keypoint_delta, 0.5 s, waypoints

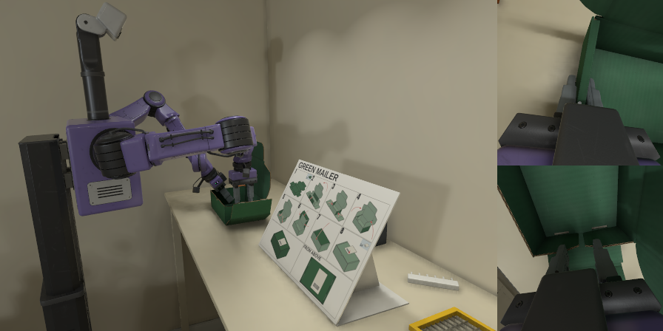R -33 395 1223, 1 100 1, 94 -1 35, 41. L -104 446 1442, 53 83 18, 34 -1 -94, 16. Base. Camera 476, -1 21 98, 100 4 0

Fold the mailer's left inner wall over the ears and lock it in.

R501507500494500499503501502 L500503503499498513505497496 B500500500
